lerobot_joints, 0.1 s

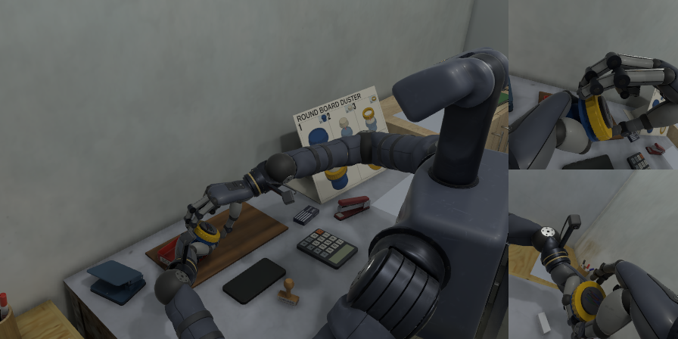R joints 64 38 -73 113 42 -35 30, 536 32 973, 31 41 -86, 50 70 51, 74, tips 15 2 124, 24 91 126, 6 91 126, -10 40 66, -22 39 59. L joints 24 21 -24 94 86 -54 23, 535 6 921, -28 -91 -31, -95 30 -1, 0, tips 15 -46 120, 23 -55 122, 5 -46 122, -10 -43 55, -22 -42 51. Torso joints 663. Camera -23 788 1678, 43 -75 -50, -86 -51 1
{"right_j1.pos": 64.0, "right_j2.pos": 38.0, "right_j3.pos": -72.8, "right_j4.pos": 113.5, "right_j5.pos": 42.5, "right_j6.pos": -34.9, "right_j7.pos": 30.5, "right_grip.pos": 77, "right_thumb_x.pos": 14.9, "right_thumb_y.pos": 2.1, "right_thumb_z.pos": 124.3, "right_index_x.pos": 23.9, "right_index_y.pos": 91.4, "right_index_z.pos": 125.5, "right_middle_x.pos": 6.3, "right_middle_y.pos": 91.5, "right_middle_z.pos": 125.6, "right_ring_x.pos": -10.0, "right_ring_y.pos": 40.0, "right_ring_z.pos": 65.9, "right_little_x.pos": -21.6, "right_little_y.pos": 39.4, "right_little_z.pos": 59.2, "left_j1.pos": 24.1, "left_j2.pos": 20.9, "left_j3.pos": -23.5, "left_j4.pos": 94.3, "left_j5.pos": 86.1, "left_j6.pos": -53.6, "left_j7.pos": 23.2, "left_grip.pos": 0, "left_thumb_x.pos": 15.3, "left_thumb_y.pos": -46.4, "left_thumb_z.pos": 120.0, "left_index_x.pos": 23.3, "left_index_y.pos": -55.3, "left_index_z.pos": 121.6, "left_middle_x.pos": 5.2, "left_middle_y.pos": -45.7, "left_middle_z.pos": 121.5, "left_ring_x.pos": -10.1, "left_ring_y.pos": -42.8, "left_ring_z.pos": 55.4, "left_little_x.pos": -22.0, "left_little_y.pos": -41.5, "left_little_z.pos": 50.6, "t1.pos": 662.7}

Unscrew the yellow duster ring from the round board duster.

{"right_j1.pos": 52.1, "right_j2.pos": 31.1, "right_j3.pos": -61.7, "right_j4.pos": 118.8, "right_j5.pos": 21.7, "right_j6.pos": -56.3, "right_j7.pos": 55.6, "right_grip.pos": 78, "right_thumb_x.pos": 14.9, "right_thumb_y.pos": 2.2, "right_thumb_z.pos": 124.3, "right_index_x.pos": 23.9, "right_index_y.pos": 91.2, "right_index_z.pos": 125.5, "right_middle_x.pos": 6.3, "right_middle_y.pos": 91.3, "right_middle_z.pos": 125.6, "right_ring_x.pos": -10.0, "right_ring_y.pos": 40.7, "right_ring_z.pos": 66.0, "right_little_x.pos": -21.4, "right_little_y.pos": 39.5, "right_little_z.pos": 59.1, "left_j1.pos": 20.2, "left_j2.pos": 19.8, "left_j3.pos": -22.3, "left_j4.pos": 97.4, "left_j5.pos": 82.2, "left_j6.pos": -46.9, "left_j7.pos": 24.0, "left_grip.pos": 0, "left_thumb_x.pos": 7.8, "left_thumb_y.pos": -58.1, "left_thumb_z.pos": 114.6, "left_index_x.pos": 21.8, "left_index_y.pos": -49.0, "left_index_z.pos": 119.2, "left_middle_x.pos": 5.4, "left_middle_y.pos": -45.9, "left_middle_z.pos": 122.2, "left_ring_x.pos": -10.2, "left_ring_y.pos": -43.0, "left_ring_z.pos": 55.2, "left_little_x.pos": -21.4, "left_little_y.pos": -41.2, "left_little_z.pos": 50.8, "t1.pos": 662.8}
